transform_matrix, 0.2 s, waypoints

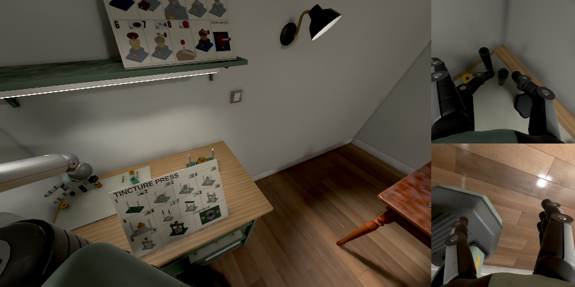R 67 -350 461, 9 -12 -99, -43 -90 7, 126, tips 0 -75 145, 23 74 147, 0 74 147, -23 74 147. L 286 860 957, 0 75 -66, 100 1 0, 31, tips 0 25 145, 23 -100 131, 0 -23 147, -23 -103 129. Base. Head 20 41. Camera 130 32 1585, 71 26 -65, 35 -94 0
right matrix: 0.899 -0.428 0.089 0.067 -0.417 -0.900 -0.125 -0.350 0.134 0.075 -0.988 0.461; gripper: 0.126; thumb: 0.000 -0.075 0.145; index: 0.023 0.074 0.147; middle: 0.000 0.074 0.147; ring: -0.023 0.074 0.147
left matrix: -0.005 1.000 -0.003 0.286 0.656 0.006 0.755 0.860 0.755 0.002 -0.656 0.957; gripper: 0.031; thumb: 0.000 0.025 0.145; index: 0.023 -0.100 0.131; middle: 0.000 -0.023 0.147; ring: -0.023 -0.103 0.129
base: 0.000 0.000 0.000
head: 0.356 0.709

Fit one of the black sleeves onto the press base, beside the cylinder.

left matrix: -0.005 1.000 -0.003 0.286 0.656 0.006 0.755 0.859 0.755 0.002 -0.656 0.956; gripper: 0.022; thumb: 0.000 0.020 0.145; index: 0.023 -0.103 0.128; middle: 0.000 -0.018 0.147; ring: -0.023 -0.102 0.130
